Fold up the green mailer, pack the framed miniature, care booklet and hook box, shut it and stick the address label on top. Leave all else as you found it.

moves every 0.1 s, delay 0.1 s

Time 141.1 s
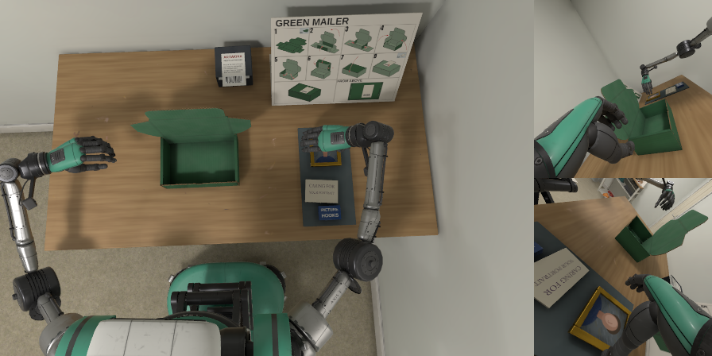C580 R549766321499599517400499496096t515480618i521614619m504615621r488615617l472612597e559726237 L391738303563577508430561462032t515477625i521430625m504430626r487429622l472428609e346747217

R500500500 L501501518479483486500
L501501518480483486500
L501501518480483486500
L501502518479483486500
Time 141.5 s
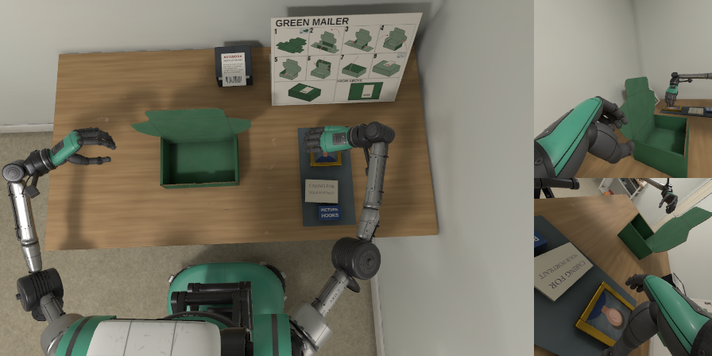C580 R550768322499599517400500496096t515480618i521614619m504615621r488615617l472612597e559726238 L392738310577564503456556430031t515477625i521430625m504430626r487429622l472428609e347749216

L502502518479483486500
L502501518479483486500
L502501517479483486500
L501501517479482486500
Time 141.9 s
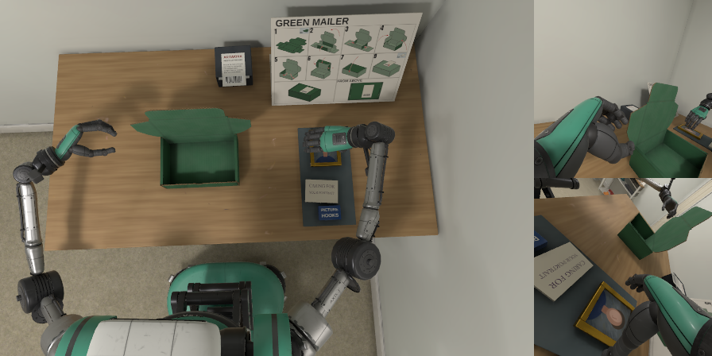C580 R551768322499599517400500496096t515480618i521614619m504615621r488615617l472612597e559726238 L393738318588548505486536408031t515477625i521430625m504430626r487429622l472428609e347750214

L502501516479482486500
L502500515481484487500e491489498
L502499510488490492500
hold
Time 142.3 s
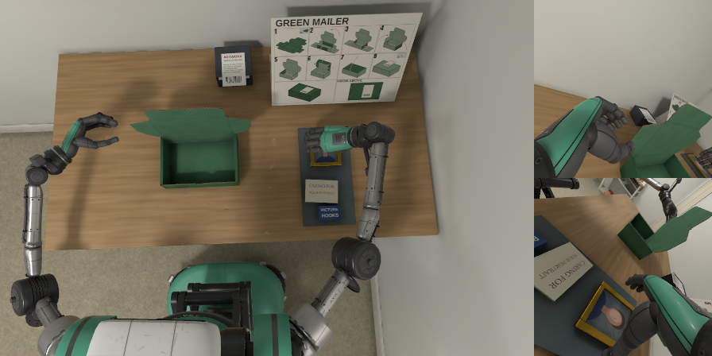C580 R551768322499599517400500496096t515480618i521614619m504615621r488615617l472612597e559726238 L394738326593533516514507401031t515477625i521430625m504430626r487429622l472428609e344747213

L500500500
hold
hold
hold
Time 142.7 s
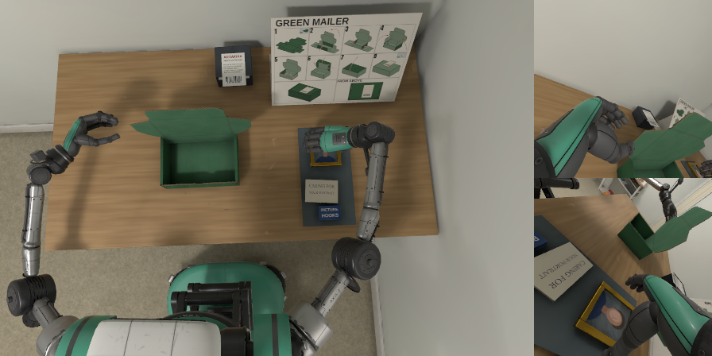C580 R551767322499599517400500496096t515480618i521614619m504615621r488615617l472612597e559726238 L394738327593531518518503402031t515477625i521430625m504430626r487429622l472428609e343746213

R500499500
hold
R500499500
R500499500
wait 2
R501512501
R501524501
R501525501
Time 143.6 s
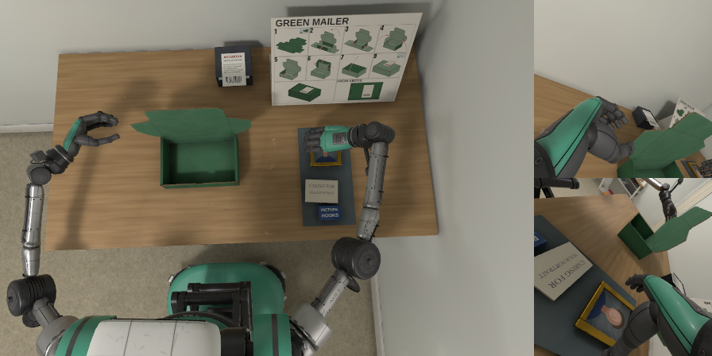C580 R551769322499599517400500496096t515480618i521614619m504615621r488615617l472612597e558726238 L394738327593531518518503402031t515477625i521430625m504430626r487429622l472428609e343746213

R501517500t500501501i500498501m500496502r500498501l500491506
R501510500t500507504i500493504m500491504r500493505l500490507
R500507500t500510506i500490506m500487504r500489505
R500504500t500510505i500490505m500488503r500489503
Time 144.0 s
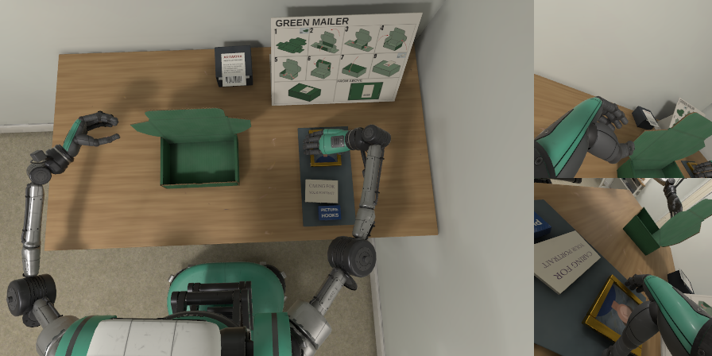C580 R551777322499599517400500496096t515482619i521612621m504611623r488613618l472605601e557729239 L394738327593531518518503402031t515477625i521430625m504430626r487429622l472428609e343746213

R500503500t500509503i500490503l500498501
R501504500500500499500t500503501i500499500m500501500r500499500
Rt500511502i500497501m500501500
Rt500518503i500494502m500498500r500500501l500501500
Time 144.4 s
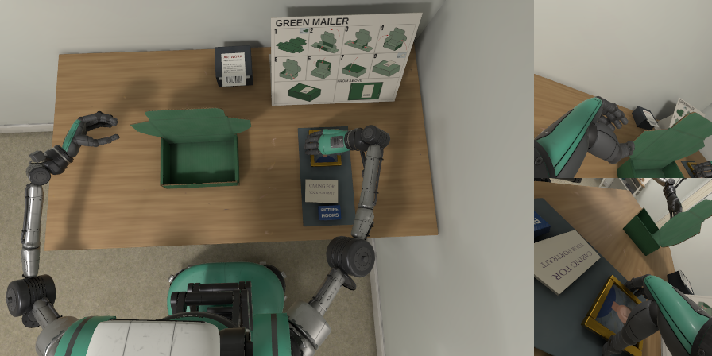C580 R551777322498598518400499496096t515488623i521605624m504605625r488603621l472601604e556729239 L393738327593531518518503402031t515477625i521430625m504430626r487429622l472428609e343746213

Rt500518503i500490503m500496501r500496501
Rt501521504i500485504m500490502r500495501l500499500
Rt501521504i499484505m500490502l500496502
hold
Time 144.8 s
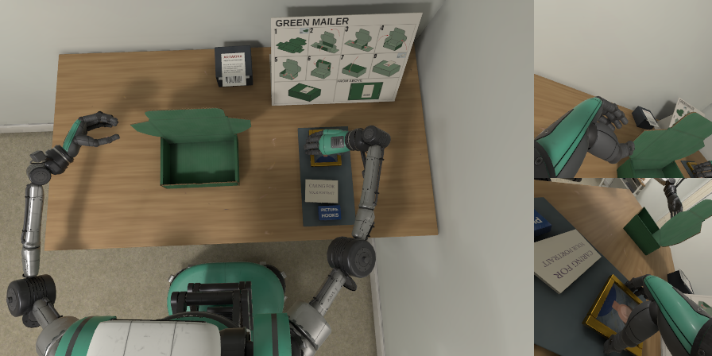C580 R551777322499598518400500496096t515492624i521606624m504605625r488604621l473600604e556729239 L394738327593531518518503402031t515477625i521430625m504430626r487429622l472428609e344746213

Rm500492501
Rt501523504i500485504m500494501
hold
R502502500
R502488500
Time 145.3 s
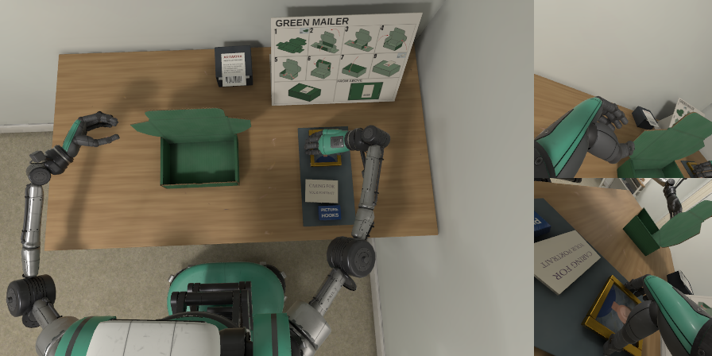C580 R551777322499598518400499496096t515490624i521605624m504603626r487603622l473596606e556729239 L394738327593531518518503402031t515477625i521430625m504430626r487429622l472428609e343746213

R501470500
R498453500
R492449498t500514501m500497500r500499500l499503499
R479458495t500506500i500499500r500499500e508490495
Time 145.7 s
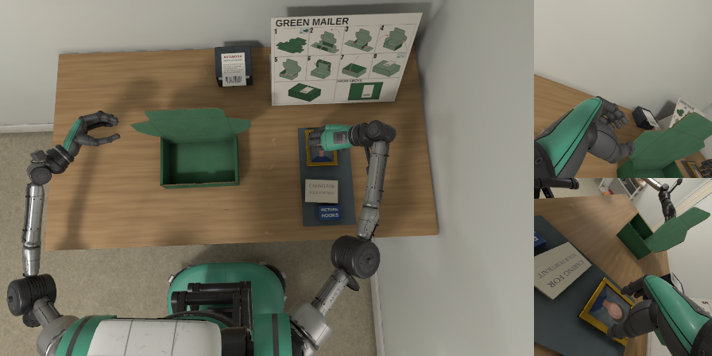C580 R551763322499598518400500496068t516511628i521590628m504597626r488600622l473596606e558726238 L394738327593531518518503402031t515477625i521430625m504430626r487429622l472428609e344746213

R464473492t499482497i500512497m500501499r500500499e510498490
R461487491t500481497i500510497r500500499e508504491
R477496495
R493500498t500494498
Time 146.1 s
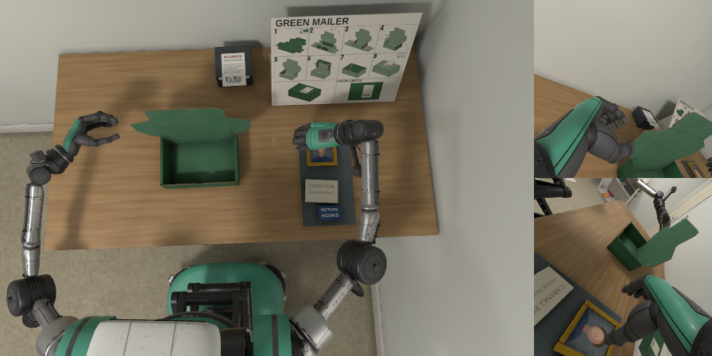C580 R537753319500598518400501496083t515499625i521596627m504598625r488599621l472599605e561724236 L394738327593531518518503402031t515477625i521430625m504430626r487429622l472428609e344746213

hold
hold
R505506501t500494500i501508498m500506500r500505500l500504498
R509513502t500489497i501513495m500511498r500510499l501505497
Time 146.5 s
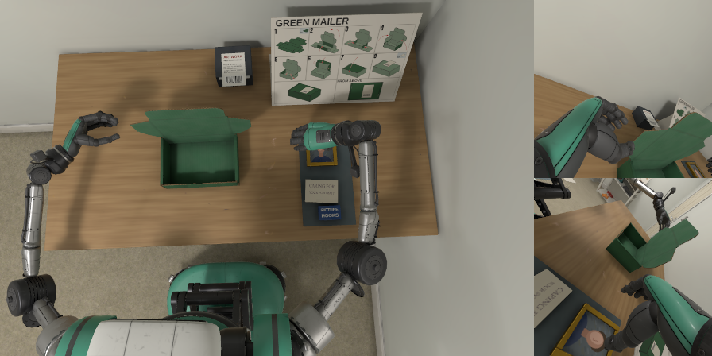C580 R537754319500598518400500496087t515495624i521595627m504598625r488599621l472599605e562725235 L394738327593531518518503402031t515477625i521430625m504430626r487429622l472428609e344746213

R511517503t500485494i500517492m500515495r500515496l501510494
R511517503i500513494
R512517503r500506497
R512517503l499504497
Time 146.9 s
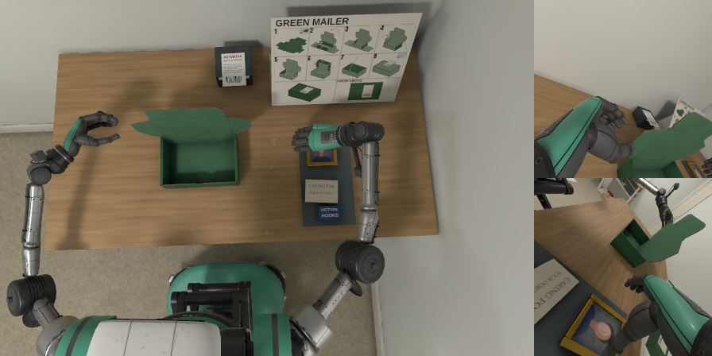C580 R542761321499598517400500496096t515480619i521612621m504613621r487614618l473608600e561726236 L394738327593531518518503402031t515477625i521430625m504430626r487429622l472428609e344746213

R511516503l499503497
R511516503t500499499
R510518503t500500499l499503497
R509520502500501500500
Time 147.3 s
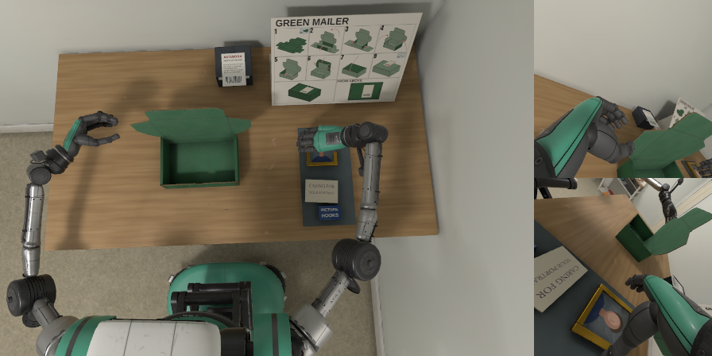C580 R546768322499598517400500496096t515479618i521614620m504614620r487615617l473609599e559727237 L394738327593531518518503402031t515477625i521430625m504430626r487429622l472428609e344746213

R505519501
R502516501t500503502i500496503m500498502r500497502l499494504
R500512500t500508505i500490505m500492505r500491504l499492505
R500508499t500511505i500485505m500488504r500488504
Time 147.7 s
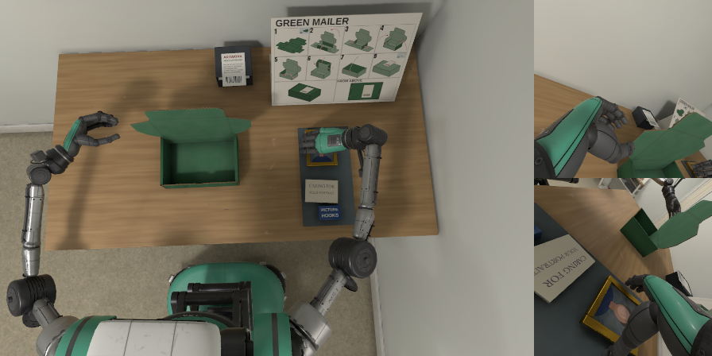C580 R548775323499598517400500497096t515481619i521613621m504613621r487613618l472605601e557729238 L394738327593531518518503402031t515477625i521430625m504430626r487429622l472428609e344746213

R500504500t500512504m500487503r500488503l500496502
Rt500503501i500499500m500501500r500494501l500501499
Rt500511503i500498501m500502500
Rt500519504i500493502m500501500
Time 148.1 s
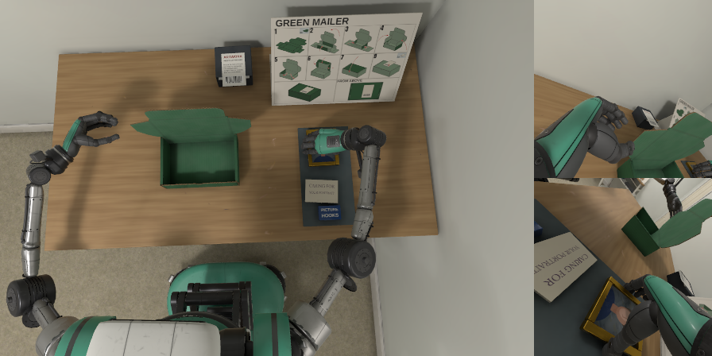C580 R548777323499598517400500497096t515486622i521603625m504604625r488601622l473597606e557730238 L394738327593531518518503402031t515477625i521430625m504430626r487429622l472428609e344746213

Rt501524505i500490503m500496501
Rr500495501
Rt501525504i499484503m500493501l499500500
Ri499483503
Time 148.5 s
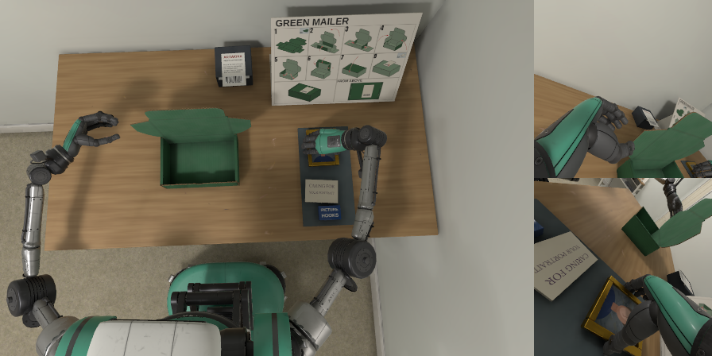C580 R548777323499598518400500497096t515489623i521604625m504603626r487602621l473597606e557730238 L394738327593531518518503402031t515477625i521430625m504430626r487429622l472428609e344746213

Rm500495500
R500502500i500485503
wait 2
Rt501531504i500484502
Rm500496500
R500496500t501532504i500484502
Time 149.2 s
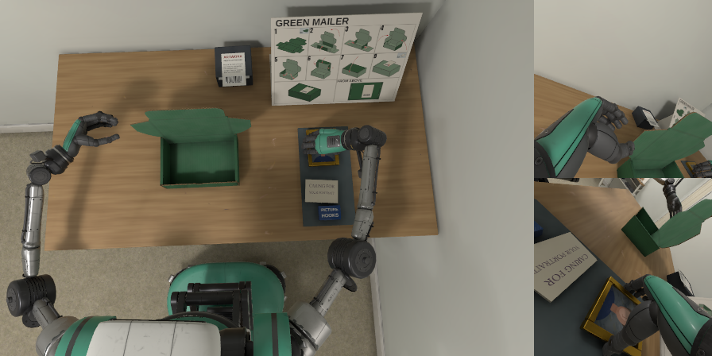C580 R548777323499598518400500497096t515488623i521602625m504601626r487601622l473595607e557730238 L394738327593531518518503402031t515477625i521430625m504430626r487429622l472428609e344746213

R500486500m500494500r500495501
R500472500
R500460500
R494456498
